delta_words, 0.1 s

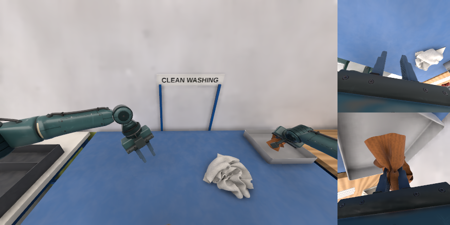R 649 460 489, 44 69 58, -61 -25 76, 17. L -85 395 318, 37 92 -10, 81 -26 53, 33. Base. Head 0 30. Camera 1374, 0 50 87, 100 0 0

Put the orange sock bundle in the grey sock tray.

R right 5 down 36 away 5 tipnear 2 tipleft 1 close 2 L right 0 B500500500 E500501
